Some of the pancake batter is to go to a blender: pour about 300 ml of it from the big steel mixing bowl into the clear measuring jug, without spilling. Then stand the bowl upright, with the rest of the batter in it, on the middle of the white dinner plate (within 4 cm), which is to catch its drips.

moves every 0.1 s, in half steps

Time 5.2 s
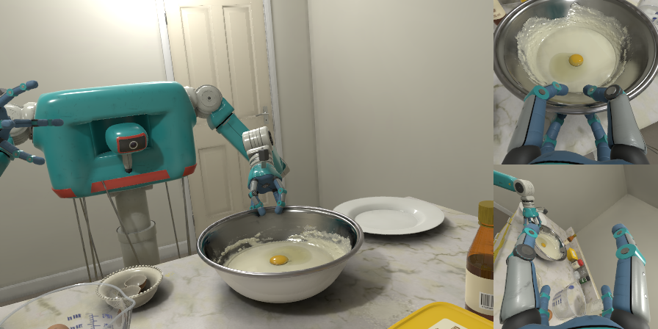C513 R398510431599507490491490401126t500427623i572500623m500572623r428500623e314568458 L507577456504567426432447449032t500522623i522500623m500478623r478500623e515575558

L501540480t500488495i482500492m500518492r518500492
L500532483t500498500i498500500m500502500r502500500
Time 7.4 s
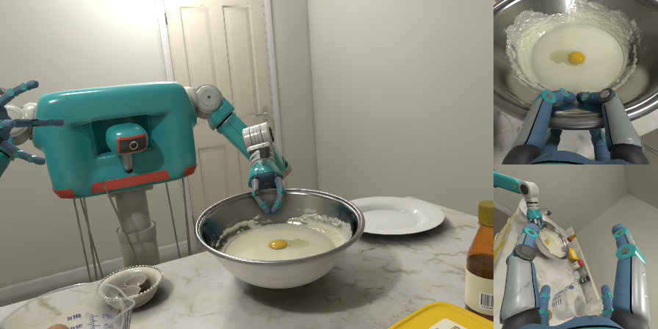C513 R399510431599507490491490401126t500427623i572500623m500572623r428500623e314568458 L507573452504568427432448448008t500511619i510500619m500490619r490500619e517573552

hold
L498488504484500498500
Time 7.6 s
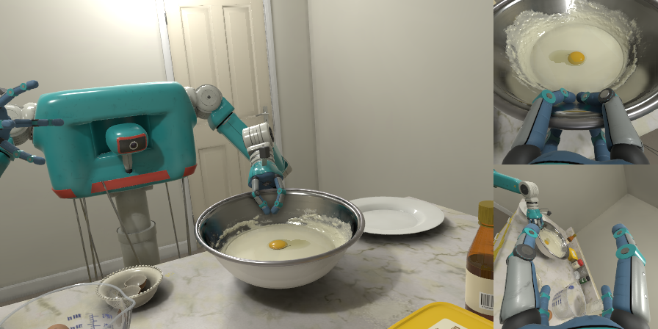C513 R399510431599507490491490401126t500427623i572500623m500572623r428500623e314568458 L507573452504568427432448448008t500511619i510500619m500490619r490500619e517573552

L497488503482500498500
L496488504480500499500
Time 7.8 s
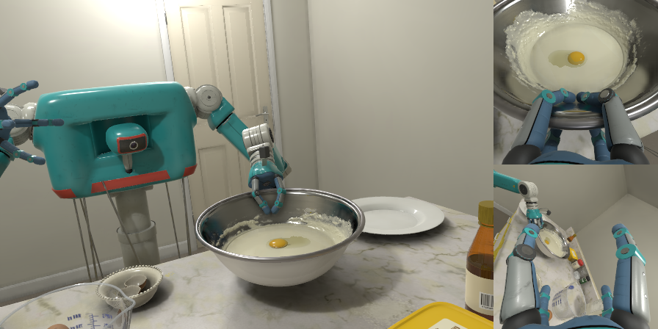C513 R399510431599507490491490401126t500427623i572500623m500572623r428500623e314568458 L507573452505566425432447449008t500511619i510500619m500490619r490500619e516574553

L496488504480500499500
L496486504480500499500
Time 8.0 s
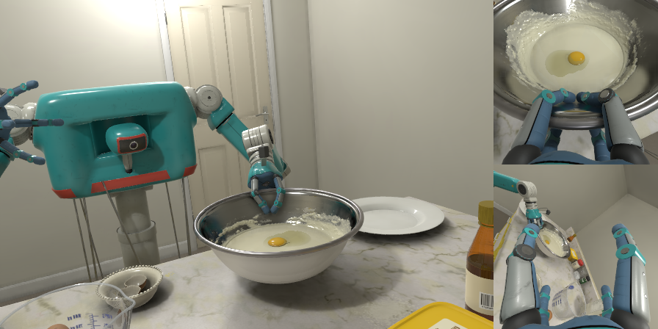C513 R399510431599507490491490401126t500427623i572500623m500572623r428500623e314568458 L507573452505564423432446451008t500511619i510500619m500490619r490500619e516574554

L494482506480500499500
L490478504477500499500
